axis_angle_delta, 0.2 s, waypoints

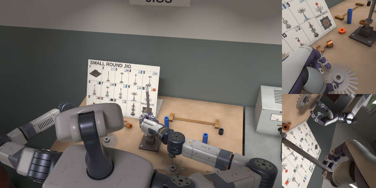R 513 0 199, 95 30 -2, -30 95 -3, 6, tips 15 36 124, 23 57 126, 6 57 125, -10 43 56, -22 41 51. L 489 247 57, -22 -42 -88, -89 46 0, 20, tips 15 -22 125, 15 -71 125, 6 -43 75, -10 -40 66, -21 -39 60. Base. Camera -361 -301 1075, 73 27 -63, 29 -95 -8

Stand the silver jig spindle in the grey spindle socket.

right position: 0.0 0.0 -0.6; rotation: 0.96 -0.29 0.01 0.6; gripper: 0.0; thumb: 0.0 1.8 -0.7; index: -0.2 -0.9 -0.3; middle: 0.0 -0.8 -0.4; ring: 0.0 0.0 0.0; little: 0.0 0.0 0.0
left position: 0.0 0.0 0.0; rotation: -0.24 -0.97 0.01 0.5; gripper: 2.0; thumb: 0.0 -0.1 -0.1; index: 0.0 0.1 0.0; middle: 0.0 0.0 0.0; ring: 0.0 0.0 0.0; little: 0.0 0.0 -0.1
base: 0.0 -0.1 0.0
